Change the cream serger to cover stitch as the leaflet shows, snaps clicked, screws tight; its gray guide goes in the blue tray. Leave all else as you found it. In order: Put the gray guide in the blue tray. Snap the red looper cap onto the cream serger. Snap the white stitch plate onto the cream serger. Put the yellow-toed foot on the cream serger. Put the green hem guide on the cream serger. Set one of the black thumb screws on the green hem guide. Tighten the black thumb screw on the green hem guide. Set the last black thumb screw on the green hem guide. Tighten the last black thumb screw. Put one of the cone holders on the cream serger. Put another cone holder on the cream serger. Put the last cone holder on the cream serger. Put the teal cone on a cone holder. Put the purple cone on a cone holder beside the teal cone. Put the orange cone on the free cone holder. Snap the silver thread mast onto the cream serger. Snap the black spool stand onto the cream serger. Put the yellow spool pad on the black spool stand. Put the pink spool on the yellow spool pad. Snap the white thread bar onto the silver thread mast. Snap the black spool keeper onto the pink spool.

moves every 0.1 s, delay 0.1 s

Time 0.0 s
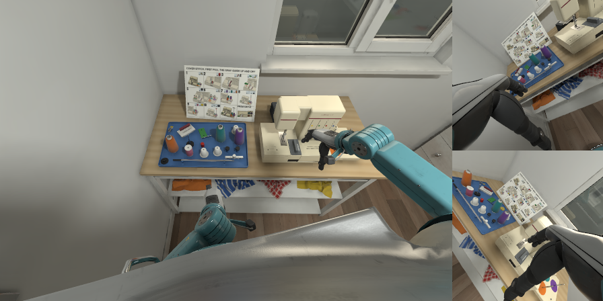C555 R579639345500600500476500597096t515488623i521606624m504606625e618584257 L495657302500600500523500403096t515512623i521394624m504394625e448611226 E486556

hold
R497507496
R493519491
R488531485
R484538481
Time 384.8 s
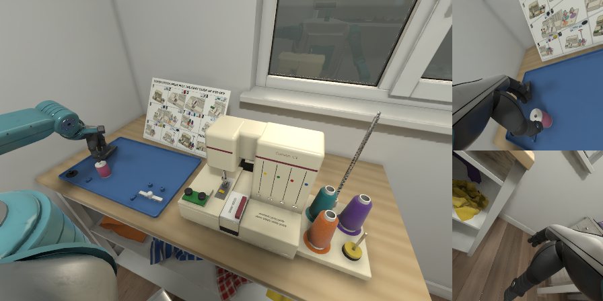C537 R613664216500600500568500574096t515488623i521606624m504606625e563595137 L388605388499600500534500406051t515486624i524420625m506420625e386544294 E543537

L493506501
hold
L500500500
hold
L501505500
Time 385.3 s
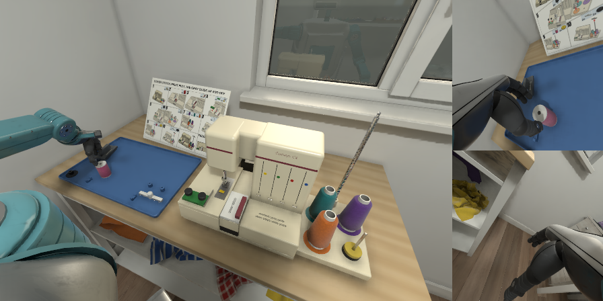C537 R613664216500600500568500574096t515488623i521606624m504606625e563595137 L384609389500600501537501407051t515486624i524420625m506420625e387545295 E543537

L501512500500499500500
L501517501
L501518501
L501517501499500500500
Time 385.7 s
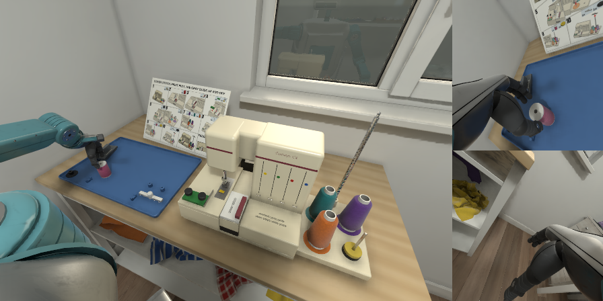C537 R613664216500600500568500574096t515488623i521606624m504606625e563595137 L384614390500600501538500407051t515486624i524420625m506420625e387545297 E543537

L500515500
L500511500
hold
hold
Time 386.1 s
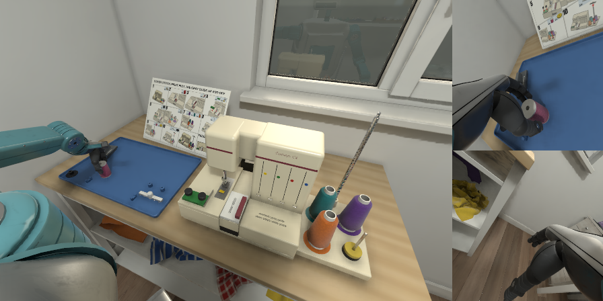C537 R613664216500600500568500574096t515488623i521606624m504606625e563595137 L384620390500600500538500407051t515486624i524420625m506420625e388546299 E543537

hold
Lt500495500i500505500m500505500
hold
Lt500495500i500505500m500505500
Lt500496500i500505500m500505500
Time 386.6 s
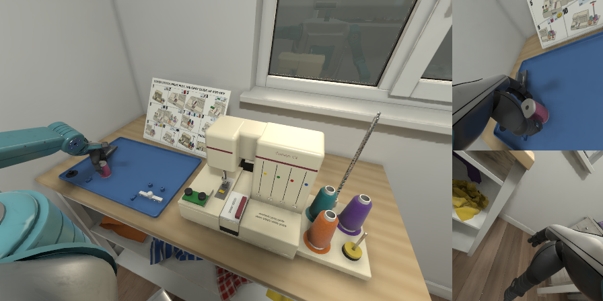C537 R613664216500600500568500574096t515488623i521606624m504606625e563595137 L384620390500600500538500407043t515482624i524424626m506424625e388546299 E543537

Lt500496500i500505500m500505500
Lt500496500i500505500m500505500
Lt500496500i500506500m500505500
Lt500496500i500506500m500505500
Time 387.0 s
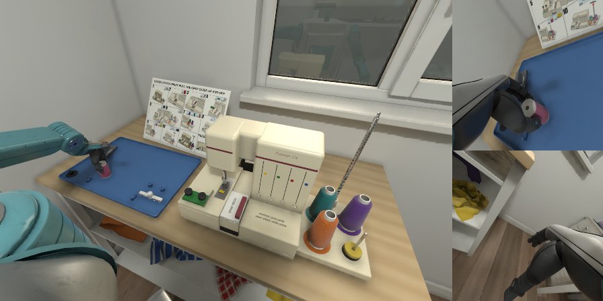C537 R613664216500600500568500574096t515488623i521606624m504606625e563595137 L384620390500600500538500407034t515478624i524430626m506430625e388546299 E543537

Lt500499500i500501500m500501500
Lt501493499i499502499m500502499
Lt501486497i499505498m500504498
Lt502483496i499507498m500507497
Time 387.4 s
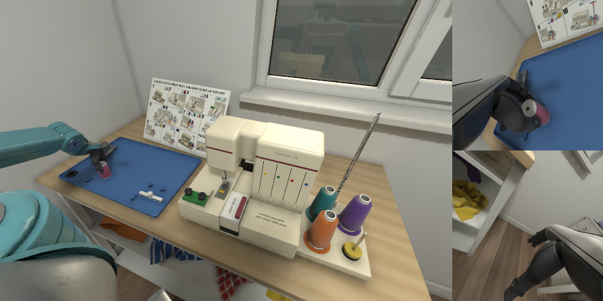C537 R613664216500600500568500574096t515488623i521606624m504606625e563595137 L384620390500600500538500407032t515479625i524431626m506431626e388546299 E543537

hold
Lt501484496i499509498m500508497
hold
hold
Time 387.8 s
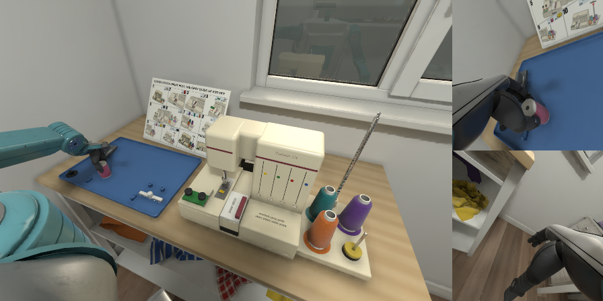C537 R613664216500600500568500574096t515488623i521606624m504606625e563595137 L384620389500600500538500407030t515476624i524432625m507431625e388546299 E543537

L502487499500501500500m499508498
L506474497500503500500e495499487
L517465492500508499500
L527462487500512499500
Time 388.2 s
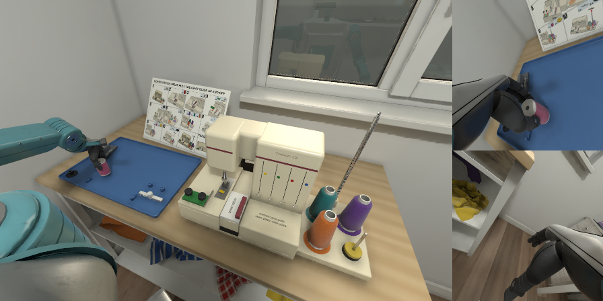C537 R613664216500600500568500574096t515488623i521606624m504606625e563595137 L386613389500600500535500406030t515476624i524432625m506432625e386545295 E543537

L533461484499515499500
L535461483499517499500
L535461483498518499500e496495486
L536461483498517499500e498497491
